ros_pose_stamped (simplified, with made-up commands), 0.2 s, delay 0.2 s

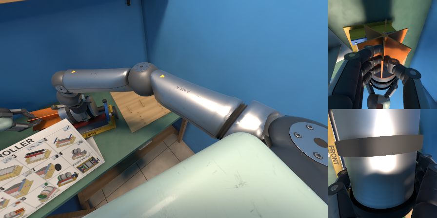R 682 198 973, 50 18 -85, 87 -5 50, 113, tips 0 -67 146, 23 63 147, 0 64 147, -23 69 147. L 664 392 1023, 36 -38 -86, 91 -8 41, 0, tips 0 9 144, 23 -7 146, 0 -6 146, -23 -6 146. Base. Head -27 54. Camera 121 -29 1518, 53 -27 -81, -45 -89 0
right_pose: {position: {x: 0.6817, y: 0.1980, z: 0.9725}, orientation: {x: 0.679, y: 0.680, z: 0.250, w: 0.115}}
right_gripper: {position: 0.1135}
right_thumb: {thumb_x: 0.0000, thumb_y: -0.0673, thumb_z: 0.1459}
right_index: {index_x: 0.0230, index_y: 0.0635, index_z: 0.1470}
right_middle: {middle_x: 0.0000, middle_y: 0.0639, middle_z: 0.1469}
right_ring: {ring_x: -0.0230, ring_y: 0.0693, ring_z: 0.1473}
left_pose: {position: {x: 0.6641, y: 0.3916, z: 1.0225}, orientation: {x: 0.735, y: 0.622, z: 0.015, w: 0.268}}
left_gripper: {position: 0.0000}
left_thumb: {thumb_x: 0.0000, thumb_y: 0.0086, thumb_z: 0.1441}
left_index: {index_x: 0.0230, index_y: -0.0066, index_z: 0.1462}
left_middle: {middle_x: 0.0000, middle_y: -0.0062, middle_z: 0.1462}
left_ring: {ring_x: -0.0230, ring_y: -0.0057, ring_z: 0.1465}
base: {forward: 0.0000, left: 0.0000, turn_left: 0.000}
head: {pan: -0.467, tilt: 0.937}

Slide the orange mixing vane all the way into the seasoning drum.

right_pose: {position: {x: 0.6822, y: 0.1971, z: 0.9714}, orientation: {x: 0.680, y: 0.680, z: 0.250, w: 0.115}}
right_gripper: {position: 0.0985}
right_thumb: {thumb_x: 0.0000, thumb_y: -0.0247, thumb_z: 0.1470}
right_index: {index_x: 0.0230, index_y: 0.0384, index_z: 0.1491}
right_middle: {middle_x: 0.0000, middle_y: 0.0389, middle_z: 0.1489}
right_ring: {ring_x: -0.0230, ring_y: 0.0558, ring_z: 0.1514}
left_pose: {position: {x: 0.6709, y: 0.3864, z: 1.0108}, orientation: {x: 0.738, y: 0.602, z: -0.024, w: 0.305}}
left_thumb: {thumb_x: 0.0000, thumb_y: -0.0143, thumb_z: 0.1309}
left_index: {index_x: 0.0230, index_y: 0.0052, index_z: 0.1403}
left_middle: {middle_x: 0.0000, middle_y: 0.0058, middle_z: 0.1409}
left_ring: {ring_x: -0.0230, ring_y: 0.0101, ring_z: 0.1385}
base: {forward: 0.0000, left: -0.0001, turn_left: 0.000}
